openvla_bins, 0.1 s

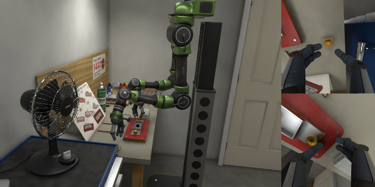R -16 165 1650, -4 95 30, -61 -26 75, 33, tips 0 -22 144, 12 28 146, -12 28 147. L -135 241 1273, -4 95 29, -39 26 -88, 34, tips 0 26 145, 12 -25 147, -12 -26 146. Base. Camera 700, 4 -95 -30

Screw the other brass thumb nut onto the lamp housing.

129 130 123 128 128 128 84 128 127 128 128 128 128 128 128 128 128 128 128 128 128 128 69 128 128 128 128 128 128 128 128 128 128 128 128
